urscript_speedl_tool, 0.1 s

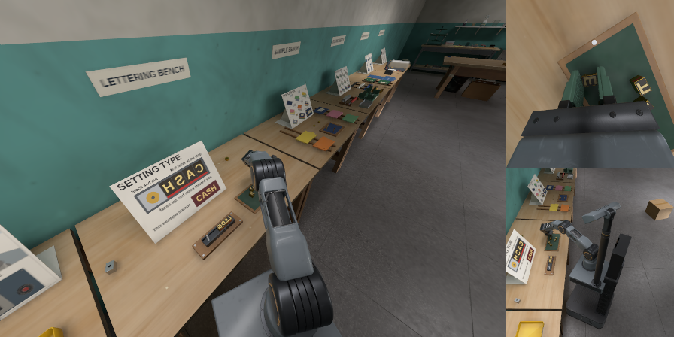R 76 687 721, 46 85 25, 48 0 -88, 24. Base. Camera 732, 0 66 75, 100 0 0

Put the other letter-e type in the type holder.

speedl(in_tool([0.023, 0.000, -0.038, 0.00, 0.00, 0.00]), a=5)
rq_move(213)
set_base([0.000, 0.000, 0.00])
